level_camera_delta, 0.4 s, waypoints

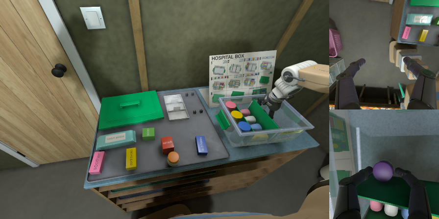R 527 545 504, 17 95 26, 11 25 -96, 53, tips 0 -35 146, 0 34 147. L -441 215 143, 0 100 0, 95 0 31, 91, tips 0 54 146, 0 -53 147. Base. Head -18 46. Camera 600, 0 72 69, 100 0 0

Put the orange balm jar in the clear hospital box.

R500472500500500500501t500500500i500500500 L501500500500500500501t500501500i500500500 B500500500 E502503
